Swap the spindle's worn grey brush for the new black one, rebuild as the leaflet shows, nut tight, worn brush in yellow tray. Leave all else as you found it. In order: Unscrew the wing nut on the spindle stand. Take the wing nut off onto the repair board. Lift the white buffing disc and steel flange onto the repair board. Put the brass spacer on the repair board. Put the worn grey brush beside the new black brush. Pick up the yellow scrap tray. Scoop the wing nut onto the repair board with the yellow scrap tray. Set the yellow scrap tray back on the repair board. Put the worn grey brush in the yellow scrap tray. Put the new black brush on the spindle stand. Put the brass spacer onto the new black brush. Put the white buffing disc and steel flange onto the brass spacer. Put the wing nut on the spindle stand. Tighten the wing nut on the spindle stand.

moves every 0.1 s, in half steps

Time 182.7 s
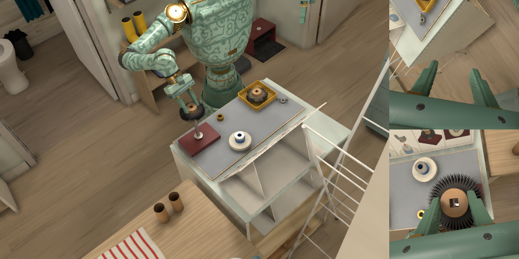C550 R457750482533587462425500434043e390729549 L587746595484587453528550582052e622719686

hold
R502510500
R504522498500502500500
R502530498
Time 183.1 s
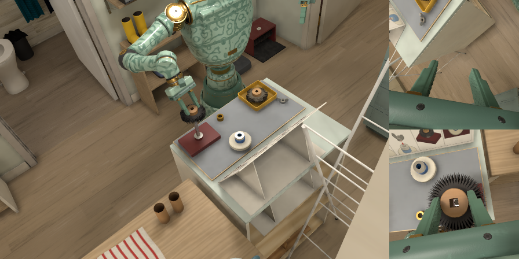C550 R457754482532587462424500435043e390729549 L587746595484587453528550582052e622719686

R502534500
R500538502
R500540502
R500550500
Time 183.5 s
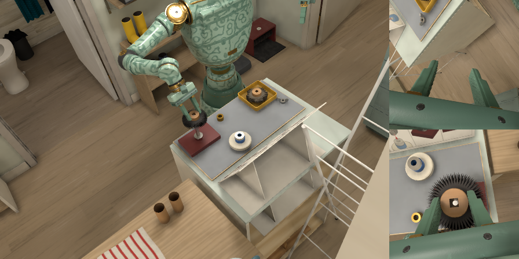C550 R457762482532587462424500435043e388731551 L587746595484587453528550582052e622719686

R500562500
R500570500
R500572500
R500564500
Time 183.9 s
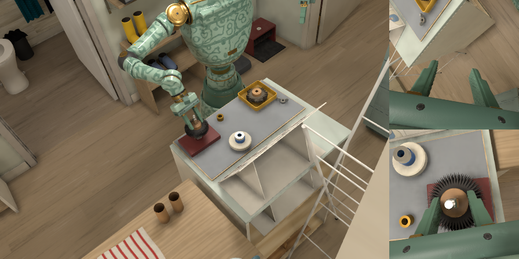C550 R457778482532587462424500435043e387734553 L587746595484587453528550582052e622719686

R500554500
R502538500
R502526500
R500512500
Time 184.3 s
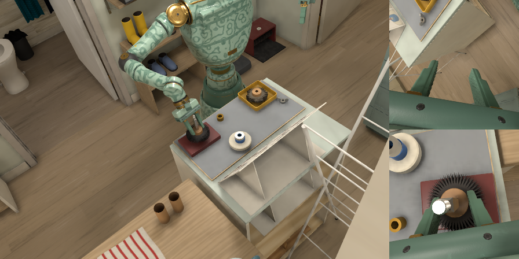C550 R457785482532587462424500435043e387736553 L587746595484587453528550582052e622719686

R500504500500500498500
hold
hold
R502502500500500500518
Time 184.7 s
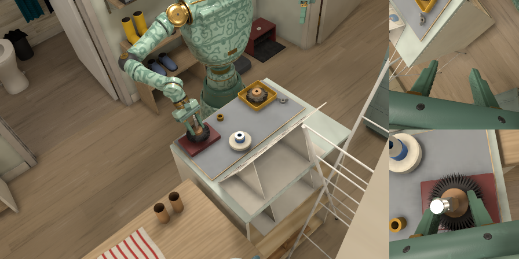C550 R457785482533586462424500435045e387736553 L587746595484587453528550582052e622718686

hold
R500500500
hold
R496496502
